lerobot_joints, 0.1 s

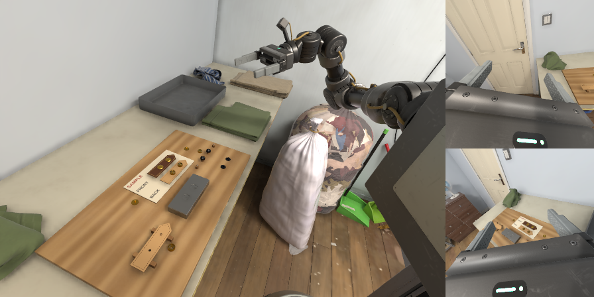R joints -12 68 58 132 -64 8 -79, 447 -436 1206, 84 46 -29, 47 -88 -5, 110. L joints 6 82 38 142 -60 -22 -80, 483 421 1275, 97 -16 -17, -22 -89 -40, 110. Torso joints 746. Camera 488 237 1400, -1 -80 -60, -99 -9 13
{"right_j1.pos": -11.6, "right_j2.pos": 67.7, "right_j3.pos": 57.7, "right_j4.pos": 132.2, "right_j5.pos": -64.3, "right_j6.pos": 7.5, "right_j7.pos": -79.3, "right_grip.pos": 100, "left_j1.pos": 5.6, "left_j2.pos": 82.4, "left_j3.pos": 37.6, "left_j4.pos": 141.7, "left_j5.pos": -60.2, "left_j6.pos": -22.2, "left_j7.pos": -79.8, "left_grip.pos": 100, "t1.pos": 746.2}

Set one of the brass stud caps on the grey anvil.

{"right_j1.pos": -8.7, "right_j2.pos": 67.4, "right_j3.pos": 53.3, "right_j4.pos": 131.7, "right_j5.pos": -64.3, "right_j6.pos": 6.3, "right_j7.pos": -78.7, "right_grip.pos": 100, "left_j1.pos": 5.6, "left_j2.pos": 82.5, "left_j3.pos": 37.6, "left_j4.pos": 141.7, "left_j5.pos": -60.2, "left_j6.pos": -22.2, "left_j7.pos": -79.7, "left_grip.pos": 100, "t1.pos": 746.1}
